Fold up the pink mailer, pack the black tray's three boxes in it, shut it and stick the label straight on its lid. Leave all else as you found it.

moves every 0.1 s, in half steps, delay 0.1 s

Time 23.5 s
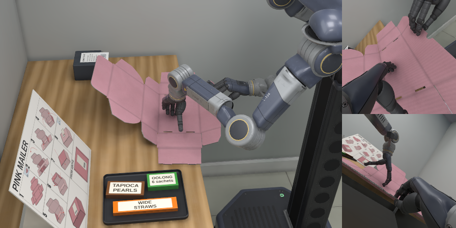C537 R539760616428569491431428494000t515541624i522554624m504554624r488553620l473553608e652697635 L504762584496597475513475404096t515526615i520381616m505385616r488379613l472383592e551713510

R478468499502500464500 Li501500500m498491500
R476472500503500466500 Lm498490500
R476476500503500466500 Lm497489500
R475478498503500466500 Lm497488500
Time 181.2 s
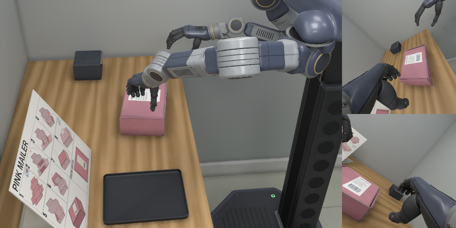C537 R505721641443582503418442503065t515507625i521586626m504587625r488587622l473589609e628713621 L478719558496600507549508413065t515493624i521413626m504413625r487412622l473411609e535633479

hold
hold
hold
hold
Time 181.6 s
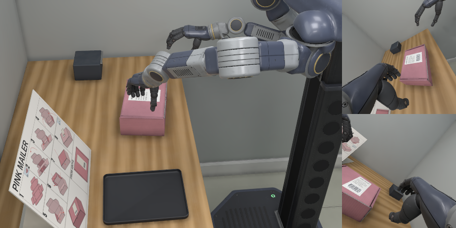C537 R505721641443582503418442503065t515507625i521586626m504587625r488587622l473589609e628713621 L478719558496600507549508413065t515493624i521413626m504413625r487412622l473411609e535633479

hold
hold
hold
hold
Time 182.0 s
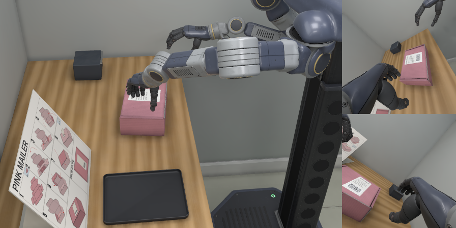C537 R505721641443582503418442503065t515507625i521586626m504587625r488587622l473589609e628713621 L478719558496600507549508413065t515493624i521413626m504413625r487412622l473411609e535633479

done
